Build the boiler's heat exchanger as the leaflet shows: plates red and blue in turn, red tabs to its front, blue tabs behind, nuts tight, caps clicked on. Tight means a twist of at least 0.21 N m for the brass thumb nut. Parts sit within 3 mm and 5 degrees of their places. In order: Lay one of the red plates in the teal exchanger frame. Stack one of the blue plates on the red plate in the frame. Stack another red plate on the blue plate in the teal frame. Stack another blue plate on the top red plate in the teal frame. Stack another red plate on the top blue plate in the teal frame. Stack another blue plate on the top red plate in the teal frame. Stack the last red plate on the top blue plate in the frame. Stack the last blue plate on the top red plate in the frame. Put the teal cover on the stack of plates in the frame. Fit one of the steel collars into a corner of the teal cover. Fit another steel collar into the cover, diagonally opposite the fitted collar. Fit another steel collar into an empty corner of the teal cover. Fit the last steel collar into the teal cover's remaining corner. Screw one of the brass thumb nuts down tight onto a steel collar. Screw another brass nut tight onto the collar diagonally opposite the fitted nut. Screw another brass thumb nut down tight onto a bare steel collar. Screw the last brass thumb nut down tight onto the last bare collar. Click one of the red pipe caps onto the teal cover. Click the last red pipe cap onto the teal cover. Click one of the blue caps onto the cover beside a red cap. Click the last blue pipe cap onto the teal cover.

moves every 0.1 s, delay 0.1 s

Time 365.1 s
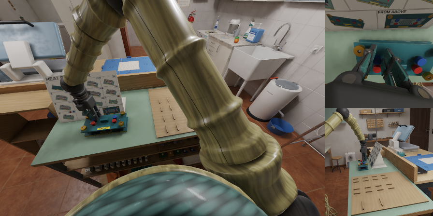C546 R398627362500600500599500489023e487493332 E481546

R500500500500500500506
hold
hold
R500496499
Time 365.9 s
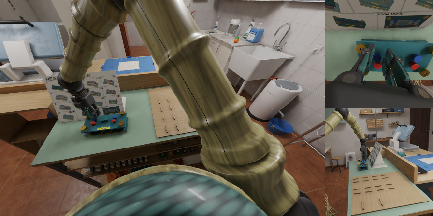C546 R398621361499600500599500489033e489490331 E481546

R505457476e518474481
R505463475500500500518e516477481
R504473481e512483486
R502483489e507490492
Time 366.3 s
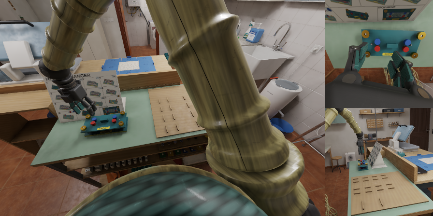C545 R400603352500600500599500489070e496478322 E481546

R500493495e503496497
hold
hold
hold
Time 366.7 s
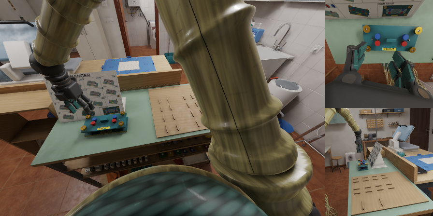C546 R400599349500600500599500489069e498476320 E481546

hold
hold
hold
hold
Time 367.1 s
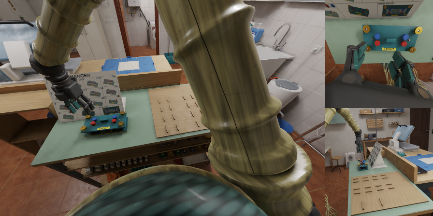C546 R400599349500600500599500489070e498476320 E481546

hold
hold
hold
hold
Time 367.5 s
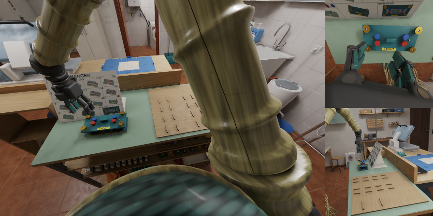C546 R400599349500600500599500489070e498476320 E481546

done
